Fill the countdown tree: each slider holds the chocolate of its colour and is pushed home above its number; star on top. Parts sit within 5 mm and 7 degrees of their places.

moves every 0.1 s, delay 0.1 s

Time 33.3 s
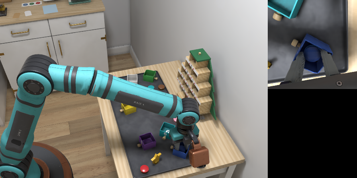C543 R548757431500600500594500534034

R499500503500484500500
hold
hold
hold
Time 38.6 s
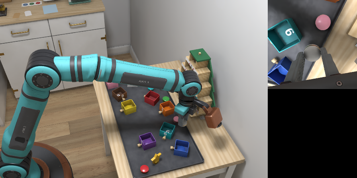C543 R552743460500600500563500577034

R472478540498500498500
R464488552497500497500
R459494559497500497500
R456497562497500497500
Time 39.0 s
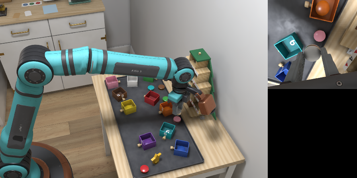C543 R544738473503600497563500577034

R454499564497500496500
R454499564
R453499565498500496500
R454498565498500497500
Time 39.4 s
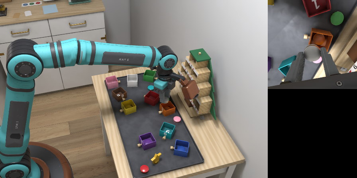C543 R531738492506600494563500577034

R454499565497501496500
R454499565
R454499564497500496500
R454499564498500497500
